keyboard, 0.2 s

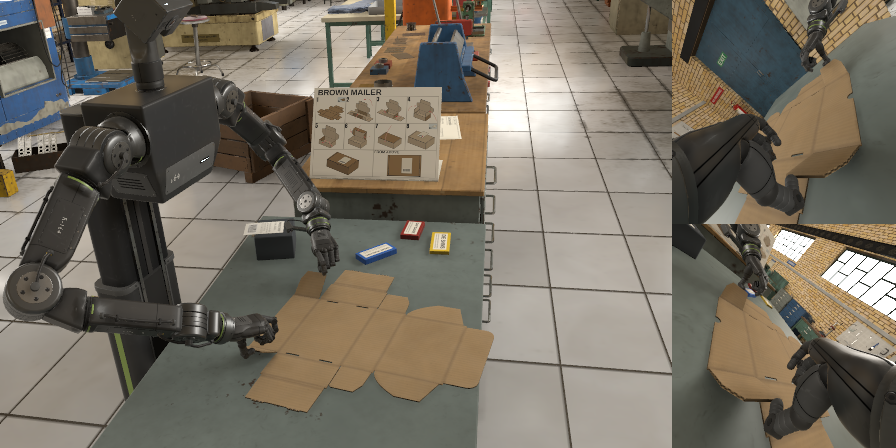R -212 851 1194, 31 93 19, 78 -36 50, 28, tips 13 12 90, 13 68 91, 5 37 63, -8 34 56, -18 33 50. L -87 850 1488, 8 93 -35, -19 36 91, 27, tips 13 -12 90, 13 -67 92, 5 -37 62, -8 -33 55, -18 -33 50. Base. Camera 900, -3 43 90, 100 6 0

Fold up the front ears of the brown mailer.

R> d7 r14 w17 x4 L> a8 r14 s16 x3 thumb -1 -1 0
